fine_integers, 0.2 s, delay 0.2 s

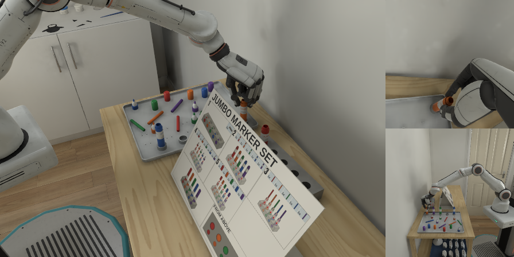R 774 -292 94, -1 0 -100, 61 -79 0, 8, tips 21 45 176, 23 85 178, 9 62 95, -14 58 84, -30 58 76. Base. Camera 130 -900 715, 44 63 -64, 79 -61 -6
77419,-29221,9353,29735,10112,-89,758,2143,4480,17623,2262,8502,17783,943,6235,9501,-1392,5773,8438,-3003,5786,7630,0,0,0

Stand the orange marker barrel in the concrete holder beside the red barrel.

78052,-30078,12117,29736,10113,-88,0,2343,5880,17223,2462,7202,17382,946,6285,9017,-1438,5867,8051,-3042,5929,7231,1,-5,0
